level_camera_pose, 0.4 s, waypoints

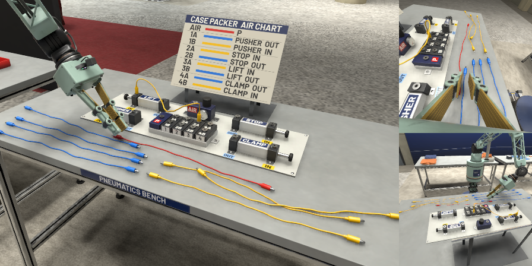R -251 505 924, 62 71 -35, -49 0 -87, 21. Camera 567, 1 49 87, 100 -3 0
R437626481562571465451500413021

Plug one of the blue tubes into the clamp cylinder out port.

R448632475562571466451500413021
